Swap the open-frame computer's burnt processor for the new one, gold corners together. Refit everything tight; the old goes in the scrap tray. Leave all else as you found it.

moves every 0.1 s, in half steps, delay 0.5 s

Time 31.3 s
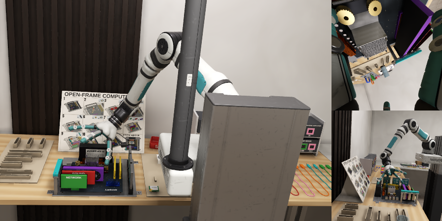C520 R433676595439568459444426461158t500382626i611464630m569596629r431595629l387464628e513553572

R532502484
R536502498
R530504512t500488489
R523502524t500487488
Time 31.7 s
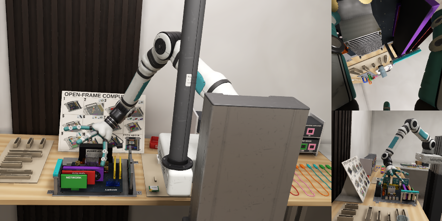C520 R430675590439567458447426459158t500384628i611464630m569596629r431595629l387464628e511552570

R512500525t500487489
R503498524t500489490
R494498522t500490490
R486498515
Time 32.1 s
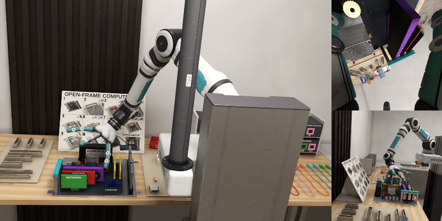C520 R434675587439567458446425462158t500387629i611464630m569596629r431595629l387464628e512550570

R482496508
R479496500t500492491
R476496491
R472494484
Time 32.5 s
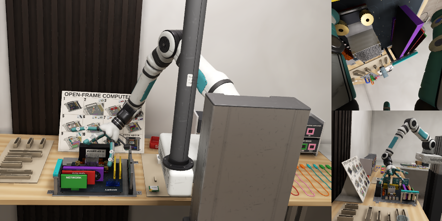C520 R437676593439567458444426463158t500382626i611464630m569596629r431595629l387464628e514551572

R477496472t500492491
R489498462
R501498467t500492492
R503496482t500493493
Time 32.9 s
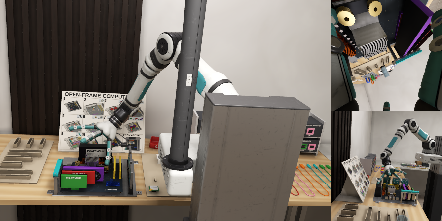C520 R433676595439568459444426462158t500382626i611464630m569596629r431595629l387464628e513553572

Rt500498498
R502498499t500499500
Rt500499500
R510498494t500500499
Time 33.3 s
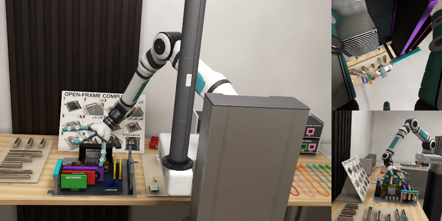C520 R428675588439567458445426462158t500383627i611464630m569596629r431595629l387464628e510552569

R525498488t500501500
R534498491
R535498508
R527498519
R519500524
